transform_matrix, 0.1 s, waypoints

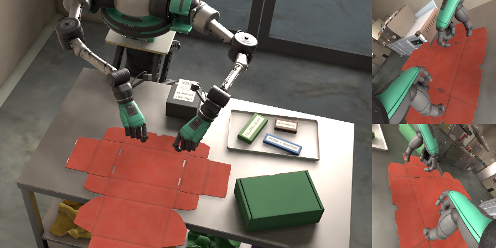R 610 188 68, 0 1 -100, 71 71 0, 42, tips 15 5 123, 15 81 111, 6 44 75, -10 40 66, -21 38 60. L 612 374 70, 0 1 -100, -80 60 0, 42, tips 15 -5 123, 15 -81 111, 6 -43 74, -10 -40 66, -21 -39 60. Base. Camera 1795 602 1474, -67 -14 -73, -25 97 5
right matrix: -0.707 0.707 -0.002 0.610 0.707 0.707 0.007 0.188 0.006 0.003 -1.000 0.068; gripper: 0.042; thumb: 0.015 0.005 0.123; index: 0.015 0.081 0.111; middle: 0.006 0.044 0.075; ring: -0.010 0.040 0.066; little: -0.021 0.038 0.060
left matrix: -0.603 -0.798 0.000 0.612 -0.798 0.603 0.007 0.374 -0.006 0.005 -1.000 0.070; gripper: 0.042; thumb: 0.015 -0.005 0.123; index: 0.015 -0.081 0.111; middle: 0.006 -0.043 0.074; ring: -0.010 -0.040 0.066; little: -0.021 -0.039 0.060
base: 0.000 0.000 0.000

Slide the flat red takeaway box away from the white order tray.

right matrix: -0.707 0.707 -0.002 0.612 0.707 0.707 0.007 0.185 0.006 0.004 -1.000 0.042; gripper: 0.034; thumb: 0.015 0.013 0.109; index: 0.015 0.080 0.110; middle: 0.006 0.043 0.074; ring: -0.010 0.040 0.067
left matrix: -0.594 -0.805 -0.001 0.612 -0.805 0.594 0.006 0.373 -0.005 0.004 -1.000 0.044; gripper: 0.034; thumb: 0.015 -0.013 0.109; index: 0.015 -0.080 0.110; ring: -0.010 -0.040 0.067; little: -0.021 -0.039 0.059
base: 0.000 0.001 0.001
